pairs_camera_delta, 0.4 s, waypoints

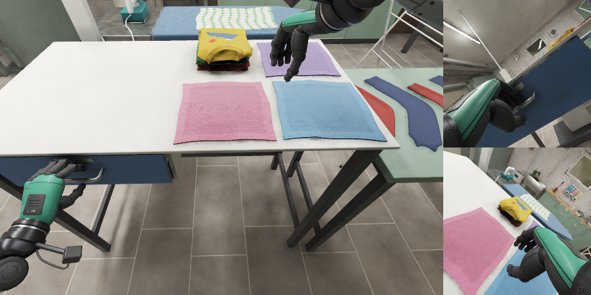R 135 -177 468, -10 60 79, -26 -79 56, 43, tips 15 18 124, 21 76 125, 4 75 126, -13 76 122, -28 78 110. L -351 76 524, -1 -18 98, 0 98 18, 29, tips 15 -25 124, 21 -69 125, 4 -69 125, -12 -70 121, -28 -72 109. Base. Head 0 42. Camera 1283, 0 -65 -76

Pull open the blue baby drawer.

R: position x=+0 y=+0 z=+0 grip=+1 thumb thumb_x=+0 thumb_y=+0 thumb_z=+0 index index_x=+0 index_y=+0 index_z=+0 middle middle_x=+0 middle_y=+0 middle_z=+0 little little_x=+0 little_y=+0 little_z=+0 | L: position x=+0 y=+0 z=+1 rotation rx=-0.6 ry=+0.1 rz=+0.3 grip=-16 thumb thumb_x=+1 thumb_y=-14 thumb_z=-3 index index_x=+0 index_y=+9 index_z=-2 middle middle_x=+0 middle_y=+5 middle_z=-1 ring ring_x=+0 ring_y=+3 ring_z=+0 little little_x=+0 little_y=+4 little_z=+0 | base forward=+1 left=+0 turn_left=+0.0
